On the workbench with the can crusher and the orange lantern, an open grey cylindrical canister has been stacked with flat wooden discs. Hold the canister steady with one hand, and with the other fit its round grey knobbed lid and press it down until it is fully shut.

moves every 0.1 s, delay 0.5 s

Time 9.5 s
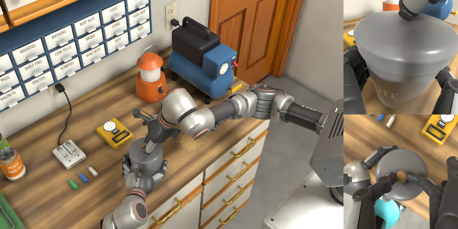C547 R477736437455588511518497598013t500486644i523582644m500517646r477582644e572720469 L476759436512524596599500488101t500563645i523444647m500444646r477444646e483771303

R499512502t500507497m500488496
R499509502t500499500m500500501 Lt500499500i500501500m500501500r500502500
R499507502t500499500m500501500 Lr500501500
R499504502t500498500 Lt500501500i500499500m500499500r500499500
R500502502t500497501m500501500 Lt500501500i500498500m500498500r500498500
R500501502t500491501i500504498m500504500r500504498 Lt500502500i500497500m500497500r500497500
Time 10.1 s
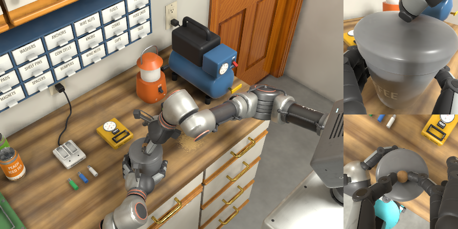C547 R477736436454588511518497598013t500487643i523582644m500518646r477582644e572720469 L476759436512524596599500488101t500563645i523444647m500444646r477443646e483771303

Rt500484502i500511493m500511500r500511493 Lt500503500i500497500m500497500r500497500
R500498501t500482502i500511493m500508500r500511493 L499500499t500506500i500493500m500493500r500493500
R500491500t500482501i500510493r500510493 L499498491t500506500i500489500m500490500r500490500
R501481500t500491501i500510492m500501500r500510492 L498495481t500510500i500486500m500490501r500488500
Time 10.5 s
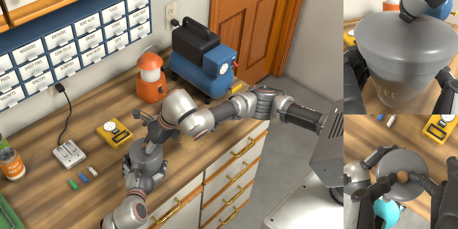C547 R477736436455589511518497598018t500485643i523582644m500521646r477582644e571720469 L476759436512524596599500488102t500563645i523444647m500443646r477443646e483771303

R506470501t500494500i500509493m500505500r500509493e499481504 L496491471t500507500r500491500e500494473
R511462503t500492500i500507494m500511500r500507494 L496487463i500496500m500494500r500495500e500491466
R517461507t500488500m500515500 L496484461
R520464508t500487500m500515500e511471515 L496482463
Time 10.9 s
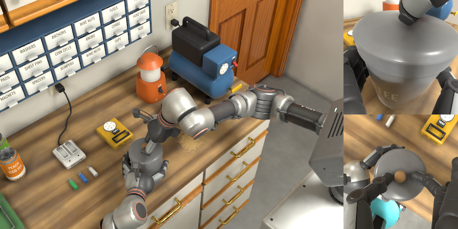C547 R477736437456589511518497598036t500474644i523590639m500528646r477590639e571719469 L476759437512524596599500488110t500567645i523440647m500439646r477439647e483771303

R520470508i500503497r500503497e517466519 L496481469
R518476508i500503497e517466517 L497482476
R515484506i500503497e512479511 L498486483
R510489504e507490506 L499489489
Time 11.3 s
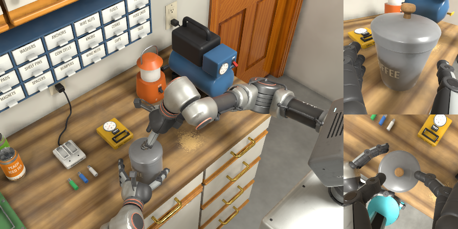C547 R480724438456589511518497598052t500463645i523602630m500533646r477602630e571712470 L474755425512524596599500488126t500576645i523426647m500428647r477426646e482768291

R505495502i500503498 L499494495
R501499501
Ri500504497
Ri500502498
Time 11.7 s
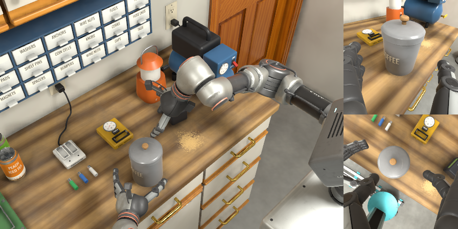C547 R488711441455589511518497598078t500452645i523600632m500547646r477600632e577699477 L472747411512524596599500488126t500576645i523426647m500425646r477426646e481761278

hold
Ri500501499
R500500500
hold
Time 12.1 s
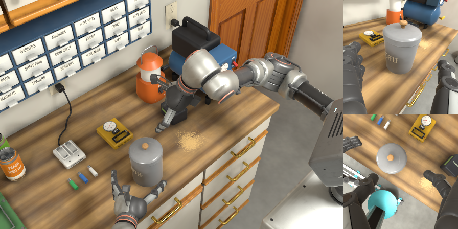C547 R491708442456589511518497598079t500451645i523601631m500548646r477600631e579697479 L472744408512524596599500488126t500576645i523426647m500425646r477426646e480759275

hold
hold
hold
hold
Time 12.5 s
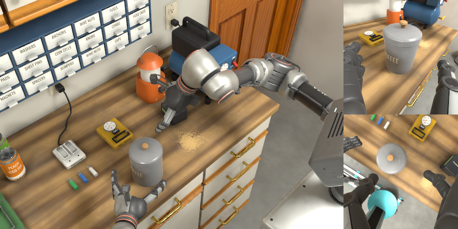C547 R491708442456589511518497598079t500451645i523601631m500548646r477600631e579697479 L472744408512524596599500488126t500576645i523426647m500425646r477426646e480759275

hold
hold
hold
hold
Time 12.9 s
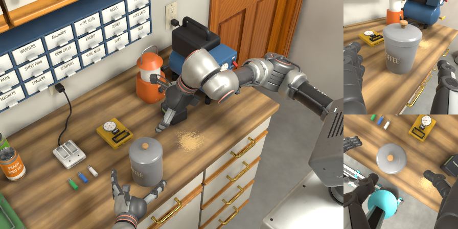C547 R491708442456589511518497598079t500451645i523602630m500548646r477600631e579697479 L472744408512524596599500488126t500576645i523426647m500425646r477426646e480759275

hold
hold
hold
hold
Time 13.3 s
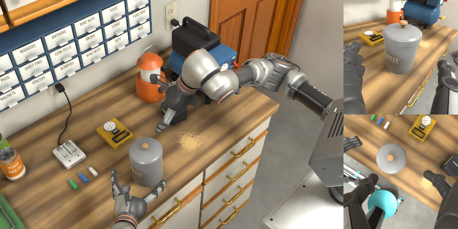C547 R491708442456589511518497598079t500451645i523602630m500548646r477600631e579697479 L472744408512524596599500488126t500576645i523426647m500425646r477426646e480759275

done
